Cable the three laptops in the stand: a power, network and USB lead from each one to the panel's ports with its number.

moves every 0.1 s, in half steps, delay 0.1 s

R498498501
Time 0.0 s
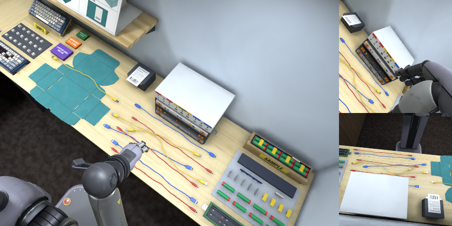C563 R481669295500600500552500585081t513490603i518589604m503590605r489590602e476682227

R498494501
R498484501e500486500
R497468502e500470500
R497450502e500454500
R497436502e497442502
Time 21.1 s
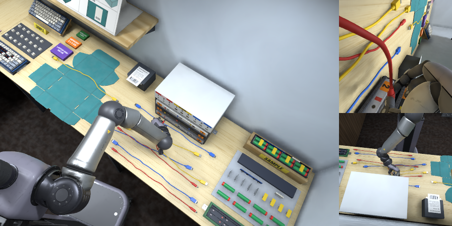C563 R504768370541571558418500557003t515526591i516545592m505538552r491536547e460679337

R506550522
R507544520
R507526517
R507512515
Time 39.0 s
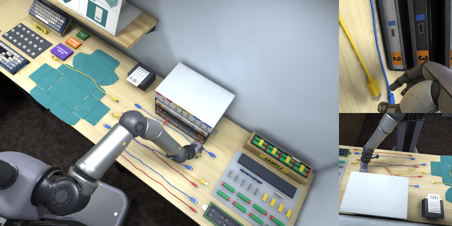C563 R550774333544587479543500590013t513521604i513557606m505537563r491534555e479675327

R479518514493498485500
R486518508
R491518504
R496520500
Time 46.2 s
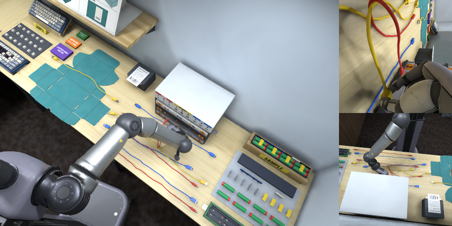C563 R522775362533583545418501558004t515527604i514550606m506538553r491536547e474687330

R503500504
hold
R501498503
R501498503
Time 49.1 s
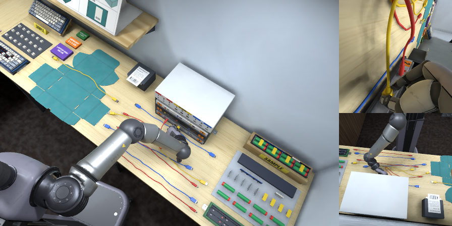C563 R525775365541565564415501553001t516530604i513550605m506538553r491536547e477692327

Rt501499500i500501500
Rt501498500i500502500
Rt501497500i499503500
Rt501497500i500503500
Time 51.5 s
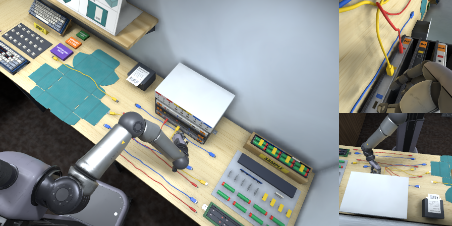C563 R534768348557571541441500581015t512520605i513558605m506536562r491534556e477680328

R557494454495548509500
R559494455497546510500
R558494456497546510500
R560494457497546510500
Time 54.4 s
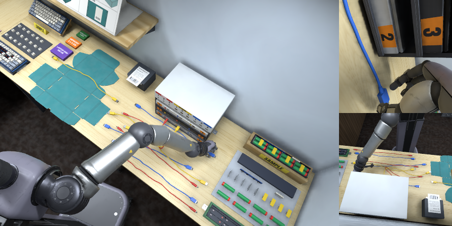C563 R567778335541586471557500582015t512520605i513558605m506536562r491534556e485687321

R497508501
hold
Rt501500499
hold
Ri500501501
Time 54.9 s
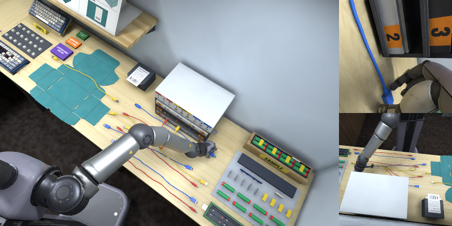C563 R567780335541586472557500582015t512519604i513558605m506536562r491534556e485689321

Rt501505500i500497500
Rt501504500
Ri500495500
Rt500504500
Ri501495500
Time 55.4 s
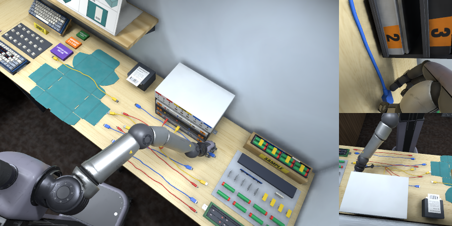C563 R567780335542586472557500582012t512522604i512557605m506536562r491534556e485689321

Ri501494500
Rt500503500i501493499
Rt500503500i501493499
Rt500504500i501492499
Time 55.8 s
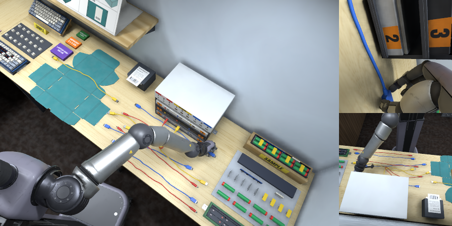C563 R567780336542586472557500582007t512526604i513554606m506536562r491534556e485689321

Rt501502499i501494498
Rt501511496i502486495m500500498r500500498
Rt502519493i504479491m500500497
Rt502521491i504478490r500500497
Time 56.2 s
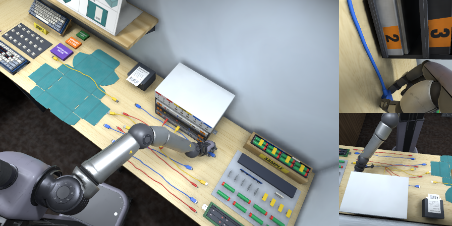C563 R567780336542586472557500582004t513527604i513551605m506536562r491534555e485689321

Rt502520492m500500497
R497498496i504478490m500500497r500500498
R497492496r500500498
R497480496m500500497r500500498
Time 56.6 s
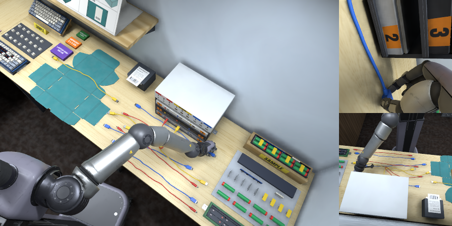C563 R567779336542586472557500582003t512528604i514551605m506536558r491534552e485689321

R497464496t503516494i503481492r500500498
R497456494500494500500t502510497i501487495m500500497r500500498e500464504
R496460486498482499500t503507498i498489496r500501498e506462497
R494466481498470499500t505507498i492490496r500501498
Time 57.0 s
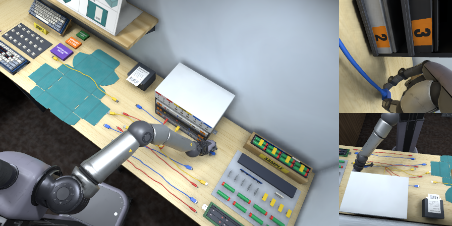C563 R567775335542587472556500583001t510529603i523549605m506536555r491534550e485684322

R491470479500460500500t506509498i497490497m500501499r500501498
R485472482500456500500i500491497m500501499r500501498
R476472485500454500500
R470474488499452502500
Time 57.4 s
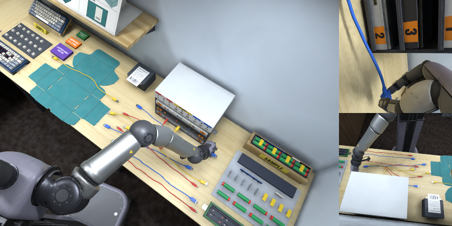C563 R567770332547586480538500592005t515526604i513550605m506537554r491535548e487678320

R464476494501452503500e504480493
R460478499501452503500t499510497m500501499
R457478504500452500500
R453480506500452500500
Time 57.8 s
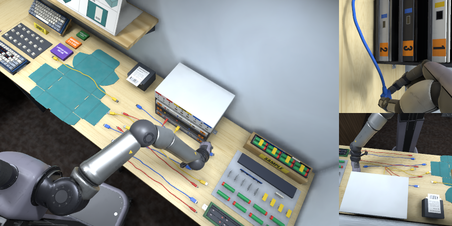C563 R562766332550587494512501599005t515527604i513550605m506537553r491536547e488675318

R451482510500452500500
R451484514500452500500
R449488518500452500500
R448490520500452500500
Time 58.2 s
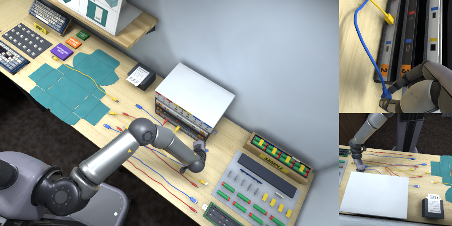C563 R553763334549586509480501598005t514527604i513551605m506538552r491536547e487672319

R446492523499452502500
R450494525499454502500
R452498526500454500500
R456502526500452500500
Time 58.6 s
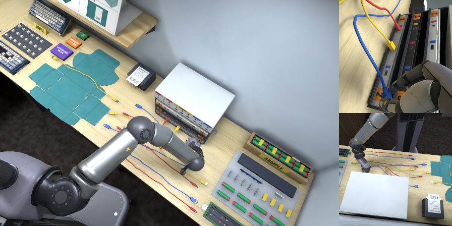C563 R545762338545587520457501590005t514527604i513551605m506538552r491536547e486672320

R458504527502452501500
R462506527502452501500
R468510526500454500500
R474512522500460500500
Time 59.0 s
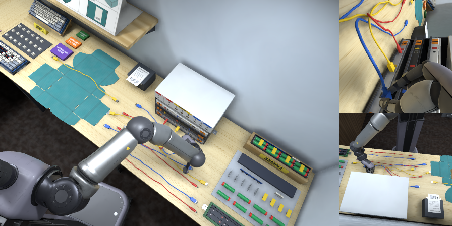C563 R538763343537587534432500573005t514527604i513551605m506538552r491536547e485674321

R481510519500466500500
R488508514499476502500
Rt499510497
R496500503500494500500
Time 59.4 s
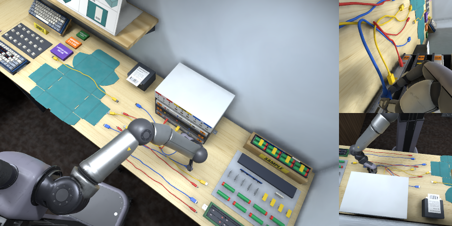C563 R535765347530587540419501559005t514527604i513551605m506538552r491536547e485679321

hold
hold
hold
R502520505
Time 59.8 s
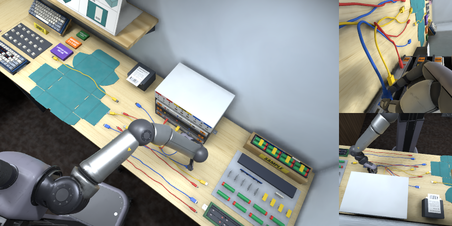C563 R535766347529587540418501558005t512527604i513551605m506538552r491536547e486679321

R505542512
R507552515
R507544515
R507528515
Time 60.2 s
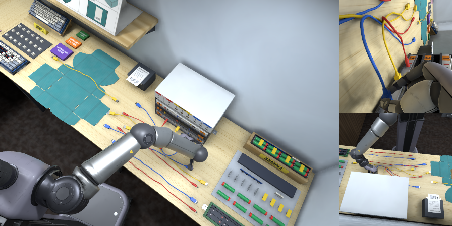C563 R535771349529587540418501558005t512527604i513551605m506538552r491536547e487684320

R507512515
R505504512
R502500505
hold
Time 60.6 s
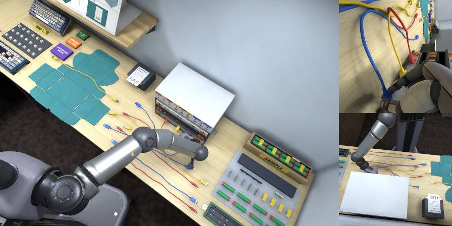C563 R537775351529587540418501558005t512527604i513551605m506538552r491536547e488689318

hold
hold
R502496501
R504494502
R505496503
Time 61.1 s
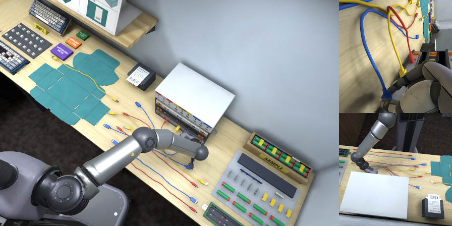C563 R537775352529587540418501558005t512527604i513551605m506538552r491536547e488689318

R504496505
R503498506
hold
R502498505
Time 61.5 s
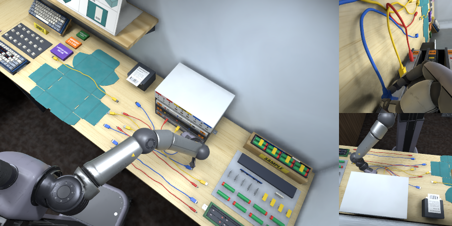C563 R538774352529587540418501558005t512527604i513551605m506538552r491536547e488690318

R502498505t501511496i502489496
Rt501513495i502487495
Rt501515494i503485494
Rt501517494i503483494
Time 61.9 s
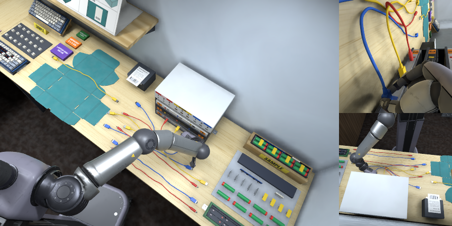C563 R539774353529587540418501558004t513527604i513551605m506538552r491536547e488690317

Rt501519493i503481493
Rt502521492i503479491
hold
hold
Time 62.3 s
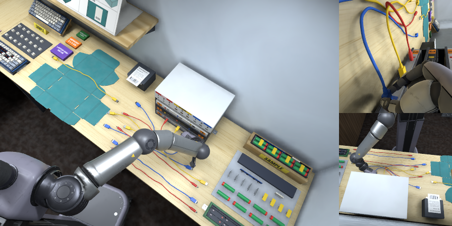C563 R539774353529587540418501558004t513528604i513551605m506538552r491536547e488690317

R501500503511500492500t503529486i505470484m500500501
R499502502522500485500t504532483i506468481
R501502503529498480500t504533482i506467480
R501502503533498477500
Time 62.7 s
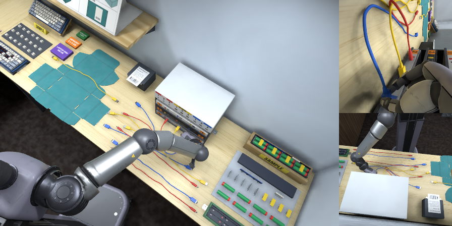C563 R539774353532584544418500558003t513529604i514550605m506538553r491536547e489690317

R503502504535498478500i507466480
R504502505533498477500
R505502507525498484500
R508500511
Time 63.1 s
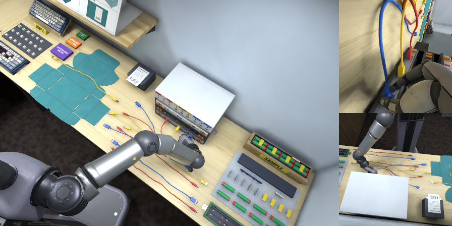C563 R539775353541568560417500557003t514529604i513551605m506538553r491536547e490690316

R509498512506498497500
R510498515
R510498515501496498500
R510498515t502531483
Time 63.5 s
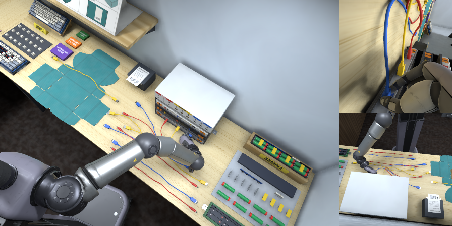C563 R540775354542565563417499555003t514529603i513551606m506538553r491536547e491692314

hold
hold
hold
hold
R499502502
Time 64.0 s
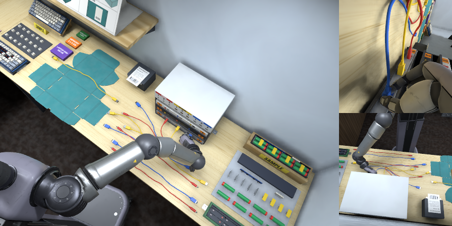C563 R540775354541565564416500554002t515530603i513551606m506538553r491536547e491693314

R493502496t500524489i505472486
R491502495t500509497i502490497
Rt501499500i500501500
Rt501498500i500502500
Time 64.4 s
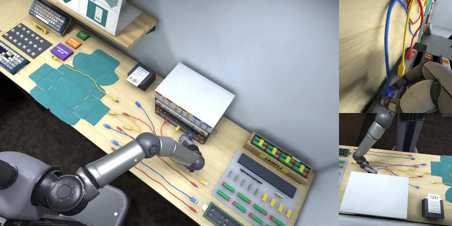C563 R540775354541565564416500554004t514529604i514552606m506538553r491536547e491692314

Rt501498500i499503500
Rt501497500i500504500
Rt500495500m500499504r500499504
Rt499495500m500500504r500498505
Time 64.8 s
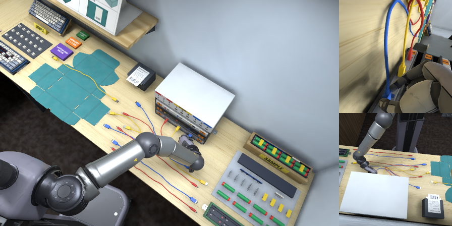C563 R539775354541565564416500554009t514525604i513556606m506538553r491536547e491692315

Rt498497500m500499506r500498506
Ri499500499m499499506r500499505
Rt499500501m499499504
R496492498m500500503r500500502
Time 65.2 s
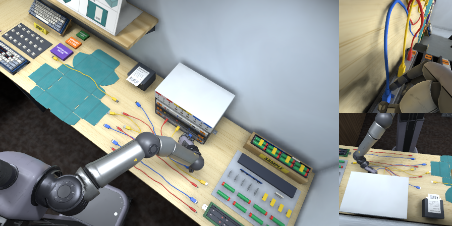C563 R539775354541565564416500554013t513521604i513557606m506537559r491534553e490692315

R496486495r500500501
R493476492m500500501
R491468488
R485462481
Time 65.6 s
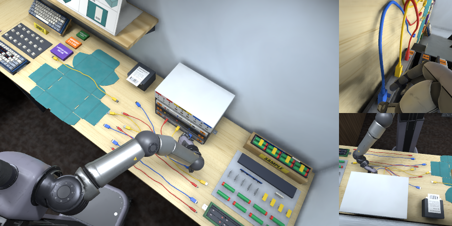C563 R539773353541565564416500554013t513521605i512557605m505537562r491534555e490690315

R483460477500502500500t500499500i500501500
R488470473499508502500
R497482469496518503500
R508492461494528503500
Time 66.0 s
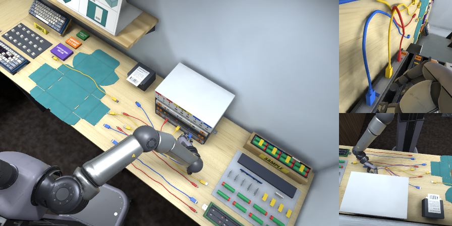C563 R537767349543565563417500557014t513521605i513558605m505537562r491534555e489683317

R513496455493536505500
R516496450492542507500
R518494446491544509500
R519492444492544510500
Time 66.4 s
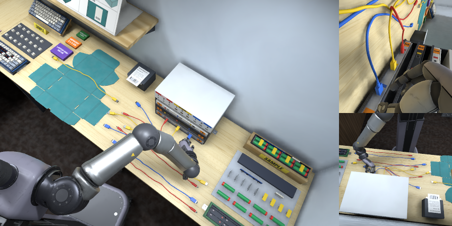C563 R540767341552569550431500572014t513521605i513558605m505537562r491534555e490678317

R519490444492544510500
R519490444492544510500
R519488444494544511500
R521488445494544511500
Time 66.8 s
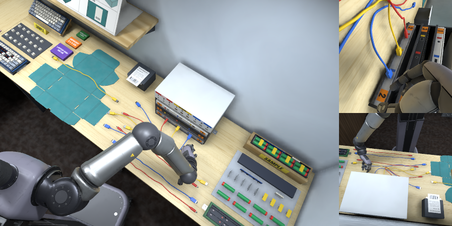C563 R543766332558573535449500586014t513521605i513558605m505537562r491534555e490674316

R521490445494544511500
R521492445496544511500
R521492445497544510500
R521496445499544511500
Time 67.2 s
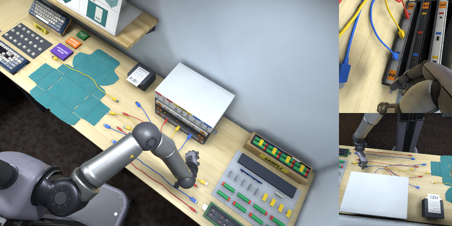C563 R547765321560579515475500597014t513521605i513558605m505537562r491534555e491669314

R523500446499544511500
R522504448499544511500
R522508448499544511500
R521512450500544512500
